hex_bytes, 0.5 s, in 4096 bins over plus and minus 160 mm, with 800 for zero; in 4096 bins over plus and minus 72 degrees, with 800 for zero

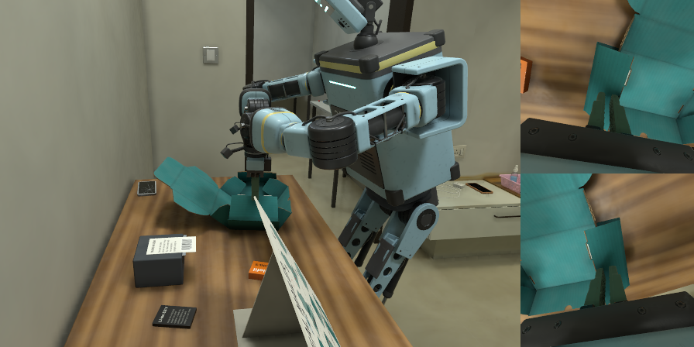R -2 431 1311, 0 100 0, 0 0 100, 8. L -5 432 1058, 1 100 -1, 0 1 100, 9. Base. Camera 1333, 1 33 95, 100 -2 0

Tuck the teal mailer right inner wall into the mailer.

80CD6C892803811801A498072928158078008557B2800800800
